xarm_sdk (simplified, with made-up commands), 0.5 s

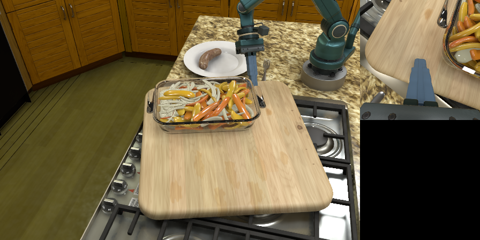R 120 272 80, -44 40 -80, 52 85 13, 0. Camera -355 1139 770, 52 -56 -65, -76 -65 -5
arm.set_servo_cartesian([120.5, 271.8, 80.1, 170.8, -35.4, 153.8])
arm.set_gripper_position(0)

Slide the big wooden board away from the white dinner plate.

arm.set_servo_cartesian([68.3, 333.9, 69.8, 169.8, -38.7, 156.6])
arm.set_gripper_position(2)
